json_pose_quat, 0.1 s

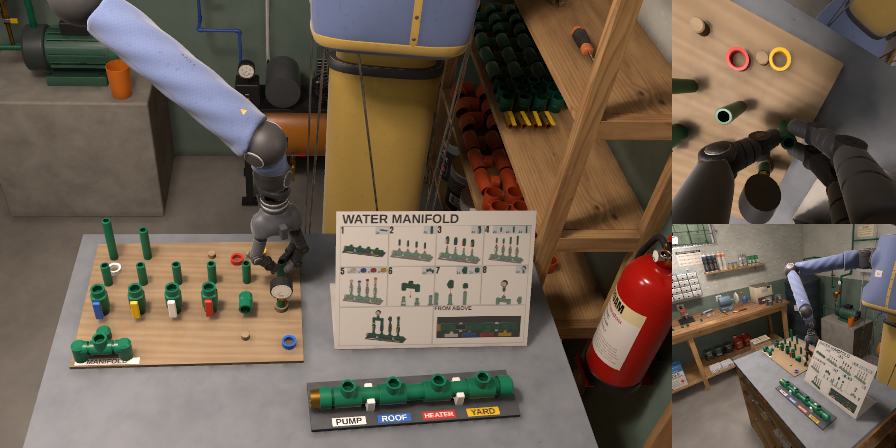R 589 -209 886, -2 5 -100, -50 87 5, 6, tips 0 -14 175, 15 14 177, -15 15 177. Base. Camera 1747 -44 2092, -73 -3 -68, -8 100 5
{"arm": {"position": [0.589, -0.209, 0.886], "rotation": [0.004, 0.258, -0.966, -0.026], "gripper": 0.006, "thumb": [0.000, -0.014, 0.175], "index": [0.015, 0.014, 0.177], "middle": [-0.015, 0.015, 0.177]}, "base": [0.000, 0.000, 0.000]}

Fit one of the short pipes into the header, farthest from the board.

{"arm": {"position": [0.590, -0.210, 0.896], "gripper": 0.000, "thumb": [0.000, -0.005, 0.171], "index": [0.015, 0.006, 0.174], "middle": [-0.015, 0.007, 0.174]}}
